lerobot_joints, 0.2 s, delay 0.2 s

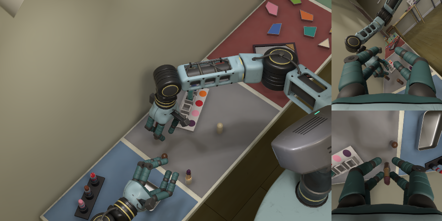R joints 79 19 -80 76 83 -87 -34, 532 -30 889, 0 14 -99, 1 99 14, 20, tips 19 -18 131, 19 18 131, -19 13 130, -19 -13 130. L joints 40 73 -59 116 -11 50 122, 396 99 1009, 0 -100 0, -71 -1 -71, 32, tips 19 24 131, 19 -24 131, -19 -24 131, -19 24 131. Torso joints 650. Base. Camera -62 527 2288, 38 -37 -85, -74 -67 -4
{"right_j1.pos": 79.1, "right_j2.pos": 18.9, "right_j3.pos": -79.5, "right_j4.pos": 76.1, "right_j5.pos": 82.7, "right_j6.pos": -86.9, "right_j7.pos": -33.8, "right_grip.pos": 18, "right_thumb_x.pos": 18.6, "right_thumb_y.pos": -18.1, "right_thumb_z.pos": 131.3, "right_index_x.pos": 18.6, "right_index_y.pos": 18.4, "right_index_z.pos": 131.3, "right_middle_x.pos": -18.6, "right_middle_y.pos": 13.3, "right_middle_z.pos": 130.3, "right_ring_x.pos": -18.6, "right_ring_y.pos": -12.7, "right_ring_z.pos": 130.2, "left_j1.pos": 40.4, "left_j2.pos": 73.1, "left_j3.pos": -59.0, "left_j4.pos": 115.8, "left_j5.pos": -11.0, "left_j6.pos": 50.0, "left_j7.pos": 122.2, "left_grip.pos": 29, "left_thumb_x.pos": 18.6, "left_thumb_y.pos": 24.1, "left_thumb_z.pos": 131.0, "left_index_x.pos": 18.6, "left_index_y.pos": -24.1, "left_index_z.pos": 131.0, "left_middle_x.pos": -18.6, "left_middle_y.pos": -23.8, "left_middle_z.pos": 130.8, "left_ring_x.pos": -18.6, "left_ring_y.pos": 23.7, "left_ring_z.pos": 130.9, "t1.pos": 650.3, "forward.pos": 0.0, "left.pos": 0.0, "turn_left.pos": 0.0}

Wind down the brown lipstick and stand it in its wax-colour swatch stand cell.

{"right_j1.pos": 66.7, "right_j2.pos": 45.0, "right_j3.pos": -59.7, "right_j4.pos": 103.5, "right_j5.pos": 103.0, "right_j6.pos": -71.9, "right_j7.pos": -57.3, "right_grip.pos": 18, "right_thumb_x.pos": 18.6, "right_thumb_y.pos": -18.1, "right_thumb_z.pos": 131.3, "right_index_x.pos": 18.6, "right_index_y.pos": 18.3, "right_index_z.pos": 131.3, "right_middle_x.pos": -18.6, "right_middle_y.pos": -2.3, "right_middle_z.pos": 123.3, "right_ring_x.pos": -18.6, "right_ring_y.pos": 2.6, "right_ring_z.pos": 123.1, "left_j1.pos": 40.3, "left_j2.pos": 73.1, "left_j3.pos": -59.0, "left_j4.pos": 115.7, "left_j5.pos": -11.0, "left_j6.pos": 50.0, "left_j7.pos": 122.2, "left_grip.pos": 29, "left_thumb_x.pos": 18.6, "left_thumb_y.pos": 23.3, "left_thumb_z.pos": 130.9, "left_index_x.pos": 18.6, "left_index_y.pos": -24.2, "left_index_z.pos": 130.9, "left_middle_x.pos": -18.6, "left_middle_y.pos": -23.2, "left_middle_z.pos": 130.8, "left_ring_x.pos": -18.6, "left_ring_y.pos": 23.2, "left_ring_z.pos": 130.2, "t1.pos": 650.6, "forward.pos": 0.0, "left.pos": 0.0, "turn_left.pos": 0.0}
